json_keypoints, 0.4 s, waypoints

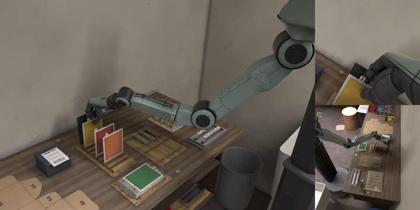R 702 494 162, 26 19 -95, 93 20 30, 7, tips 19 43 149, 31 70 150, 8 69 150, -13 48 80. Base. Camera -426 928 899, 71 -52 -48, -57 -82 3
{"arm": {"points": [671.2, 470.5, 275.1, 689.8, 491.2, 157.5, 715.1, 496.5, 165.6], "thumb": [19.3, 43.0, 148.6], "index": [30.9, 69.5, 150.1], "middle": [8.0, 68.9, 149.8], "ring": [-13.4, 48.4, 79.8]}, "base": [0.0, 0.0, 0.000]}

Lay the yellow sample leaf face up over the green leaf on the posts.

{"arm": {"points": [671.5, 470.5, 274.8, 693.2, 491.9, 158.4, 711.9, 495.9, 164.3], "thumb": [19.2, 48.0, 148.6], "index": [31.1, 67.2, 150.4], "middle": [8.0, 67.7, 149.0], "ring": [-13.4, 48.5, 79.5]}}
